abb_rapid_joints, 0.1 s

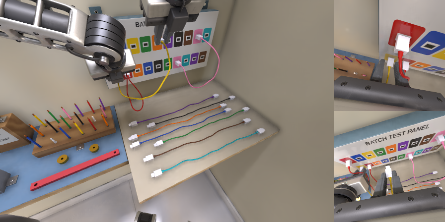R joints 124 11 -97 90 95 -65 52, 488 83 287, 53 32 -79, 52 -86 0, 15. L joints 127 42 -123 123 -112 87 -66, 472 243 171, 57 41 -72, 58 -81 0, 26. Torso joints 372. Base. Head 9 46. Camera 120 12 396, 69 11 -71, 15 -99 0
T_ROB_R: MoveAbsJ [124.3,11.0,-97.3,89.7,94.6,-64.8,51.9], vmax, fine, tool0;
T_ROB_R: g_MoveTo 14.6;
T_ROB_L: MoveAbsJ [127.1,42.1,-122.8,123.2,-112.5,86.9,-65.9], vmax, fine, tool0;
T_ROB_L: g_MoveTo 25.6;
Set_torso [371.7];
Set_base [0.0,0.0,0.0];
Set_head [8.8,45.6];

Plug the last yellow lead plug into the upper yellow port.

T_ROB_R: MoveAbsJ [124.3,10.9,-97.3,89.5,94.7,-64.8,51.7], vmax, fine, tool0;
T_ROB_R: g_MoveTo 0.0;
T_ROB_L: MoveAbsJ [127.2,41.9,-122.7,123.3,-112.2,87.1,-65.7], vmax, fine, tool0;
Set_base [0.3,0.0,0.0];
Set_head [8.6,45.5];
